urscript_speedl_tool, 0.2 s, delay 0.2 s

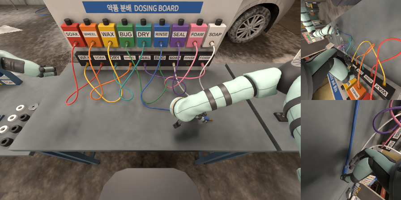R 251 472 246, 76 59 -27, 12 27 95, 25, tips 13 11 104, 16 48 92, 3 49 105. L -348 252 316, -1 59 80, -95 -27 18, 0, tips 14 -31 91, 15 -47 91, 5 -37 62. Base. Head 0 45. Camera 1328, 0 81 58, 100 0 0

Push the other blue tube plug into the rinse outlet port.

speedl(in_tool([0.004, 0.003, 0.010, 0.00, 0.00, 0.00]), a=5) # right
rq_move(179) # right
set_thumb([0.000, 0.000, 0.000]) # right
set_index([0.000, 0.000, 0.000]) # right
set_middle([0.000, 0.000, 0.000]) # right
speedl(in_tool([0.000, 0.000, 0.000, 0.00, 0.00, 0.00]), a=5) # left
rq_move(255) # left
set_thumb([0.000, 0.000, 0.000]) # left
set_index([0.000, 0.000, 0.000]) # left
set_middle([0.000, 0.000, 0.000]) # left
set_base([0.000, 0.000, 0.00])
set_head([0.00, 0.00])
